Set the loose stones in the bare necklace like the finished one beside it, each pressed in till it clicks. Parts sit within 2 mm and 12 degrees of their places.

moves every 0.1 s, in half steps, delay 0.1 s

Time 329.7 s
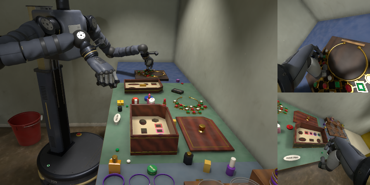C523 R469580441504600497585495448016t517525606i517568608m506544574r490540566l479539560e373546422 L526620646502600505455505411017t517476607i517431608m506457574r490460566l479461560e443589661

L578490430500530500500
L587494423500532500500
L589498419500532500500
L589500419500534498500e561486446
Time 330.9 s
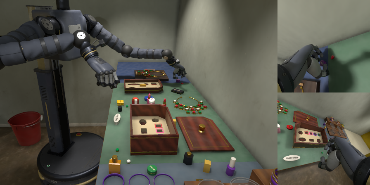C523 R469581441504600497585495448016t517525606i517568608m506544574r490540566l479539560e373546422 L579624600504600503409505459016t517475607i517431608m506457574r490460566l479461560e479578623

L521528481
L508516494
L500508500500500500500
L500504500
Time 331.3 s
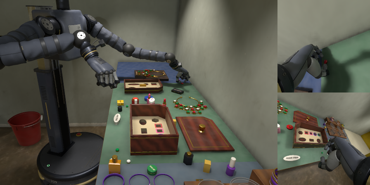C523 R469581441504600497585495448016t517525606i517568608m506544574r490540566l479539560e373546422 L583629596505600502407506463016t517475607i517431608m506457574r490460566l479461560e482575616

hold
hold
hold
L500514502498490500500t501496500i501505500
L504526502498480500500
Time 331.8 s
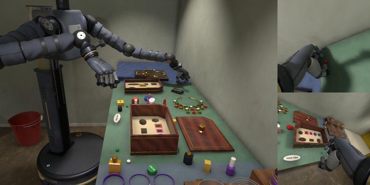C523 R469581441504600497585495448016t517525606i517568608m506544574r490540566l479539560e373546422 L583629596505600503407505464016t517475607i517431608m506457574r490460566l479461560e482575615

L504522500500484500500t500496500i500505500
L502510500i501505500
Li500505500
Lt501498500i501505500
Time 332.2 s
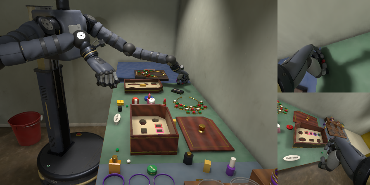C523 R469581441504600497585495448016t517525606i517568608m506544574r490540566l479539560e373546422 L583632596505600502411505455008t517470606i518437608m506457574r490460566l479461560e483573610

L500506502500500500500t500497500i500505500
L500506502t500496500i500505500
Lt500496500i500505500
Lt501500500i500502499
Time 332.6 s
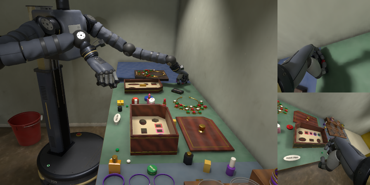C523 R469581441504600497585495448016t517525606i517568608m506544574r490540566l479539560e373546422 L583632596505600502411505455003t517468606i518442608m506457574r490460566l479461560e483573610

Lt501498498i501503497m500499498r500500498l500500498
L496496504500502500500t501497498i501504497m500500497r500500497l501500497
L492484506500506500500t500496499i501505498m500500497
L479468513500520500500m500500497r500500497l501500497
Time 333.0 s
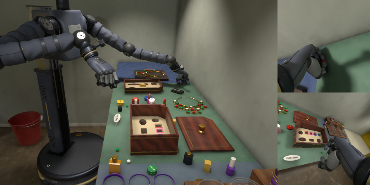C523 R469581441504600497585495448016t517525606i517568608m506544574r490540566l479539560e373546422 L583632596505600502411505455002t518467606i519443607m506456572r490460564l479461558e483574611

L461460520500536502500m500500497r500500497
L442458531500552500500m500500497l500500498e453534619
L432464536500562500500m500500497r499500497l500500498e446520631
L426472536500568502500m500500497l500500498
